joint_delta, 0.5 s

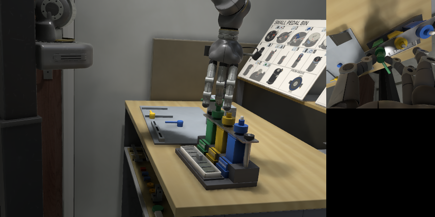R joints 34 40 -29 97 6 59 58, 377 -471 1021, -3 1 -100, -82 -57 2, 18, tips 0 -22 174, 30 95 176, 0 20 177, -30 95 176. Torso joints 866. Base. Camera -450 -1146 1234, 64 73 -24, 76 -65 6

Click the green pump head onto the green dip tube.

R500501500500500499500508t500495501i500500500m500505501r500501500 B500500500
